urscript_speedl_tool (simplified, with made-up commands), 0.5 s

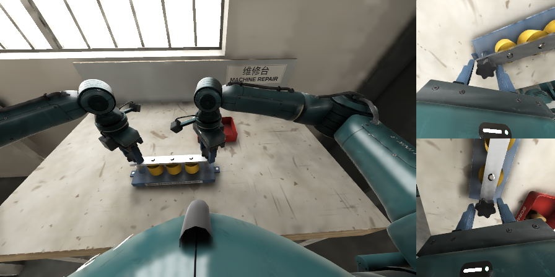R -3 359 294, -2 100 0, -47 -1 88, 49. L -243 357 280, 0 100 -1, 87 0 -50, 49. Base. Head -3 45. Camera 465, 0 70 71, 100 0 0

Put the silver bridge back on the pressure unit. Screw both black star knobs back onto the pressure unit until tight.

right: speedl(in_tool([-0.003, 0.001, 0.000, 0.02, 0.01, -1.24]), a=5)
right: rq_move(141)
left: speedl(in_tool([0.000, -0.001, 0.000, 0.00, 0.01, -1.27]), a=5)
left: rq_move(141)
set_base([0.000, 0.000, 0.000])
set_head([0.00, 0.00])
